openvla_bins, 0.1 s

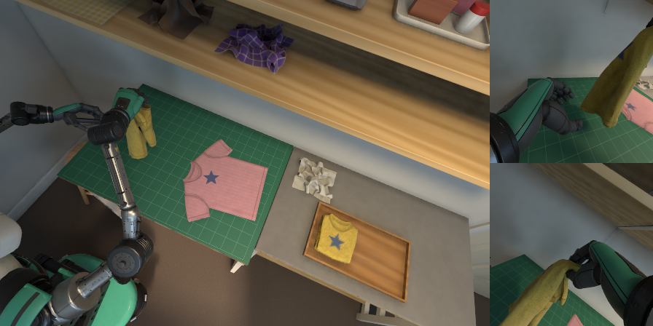R -371 -191 796, -12 -6 99, 18 -98 -4, 0, tips 18 46 121, 21 62 125, 4 60 124, -13 56 122, -27 58 109. L -580 -153 942, 67 53 52, -40 85 -34, 50, tips 15 -15 125, 21 -79 126, 4 -79 126, -13 -79 122, -27 -82 109. Base. Camera 1007, 12 -48 -87

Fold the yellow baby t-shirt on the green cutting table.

128 127 128 128 132 134 0 128 128 128 128 128 128 128 128 128 128 128 128 128 128 128 127 132 129 126 125 120 144 128 129 128 128 126 128 128 128 128 128 127 128 128 126 128 128 128 128
